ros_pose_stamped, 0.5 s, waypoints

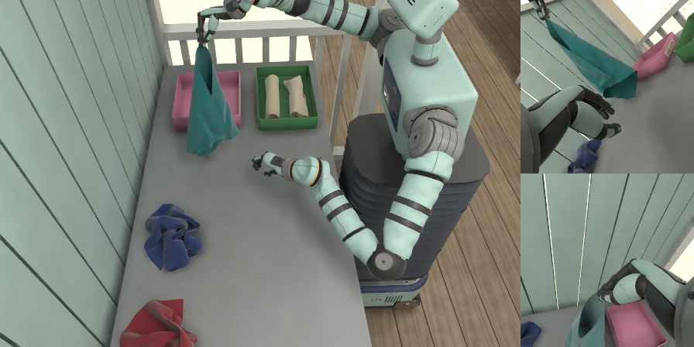R 627 -39 469, 40 36 -84, 77 -63 9, 0, tips 9 36 104, 16 36 103, 3 41 106. L 475 109 126, 40 -27 -87, -72 50 -49, 18, tips 13 -24 104, 18 -54 105, 4 -55 105. Base. Camera 483 920 1067, 0 -65 -76, -100 2 -2
right_pose: {position: {x: 0.6268, y: -0.0386, z: 0.4687}, orientation: {x: -0.861, y: -0.425, z: -0.269, w: 0.079}}
right_gripper: {position: 0.0000}
right_thumb: {thumb_x: 0.0089, thumb_y: 0.0358, thumb_z: 0.1045}
right_index: {index_x: 0.0162, index_y: 0.0361, index_z: 0.1032}
right_middle: {middle_x: 0.0029, middle_y: 0.0406, middle_z: 0.1056}
left_pose: {position: {x: 0.4747, y: 0.1094, z: 0.1263}, orientation: {x: -0.450, y: 0.857, z: -0.221, w: 0.118}}
left_gripper: {position: 0.0179}
left_thumb: {thumb_x: 0.0128, thumb_y: -0.0242, thumb_z: 0.1044}
left_index: {index_x: 0.0180, index_y: -0.0544, index_z: 0.1055}
left_middle: {middle_x: 0.0035, middle_y: -0.0549, middle_z: 0.1051}
base: {forward: 0.0000, left: 0.0000, turn_left: 0.000}

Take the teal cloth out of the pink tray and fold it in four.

right_pose: {position: {x: 0.6286, y: -0.0380, z: 0.4693}, orientation: {x: -0.868, y: -0.408, z: -0.269, w: 0.089}}
right_thumb: {thumb_x: 0.0144, thumb_y: 0.0483, thumb_z: 0.1000}
right_index: {index_x: 0.0166, index_y: 0.0311, index_z: 0.1015}
right_middle: {middle_x: 0.0040, middle_y: 0.0362, middle_z: 0.1036}
left_pose: {position: {x: 0.4783, y: 0.1021, z: 0.1282}, orientation: {x: -0.448, y: 0.856, z: -0.230, w: 0.121}}
left_gripper: {position: 0.0180}
left_thumb: {thumb_x: 0.0128, thumb_y: -0.0243, thumb_z: 0.1044}
left_index: {index_x: 0.0180, index_y: -0.0543, index_z: 0.1054}
left_middle: {middle_x: 0.0035, middle_y: -0.0552, middle_z: 0.1051}
base: {forward: 0.0001, left: -0.0001, turn_left: 0.000}
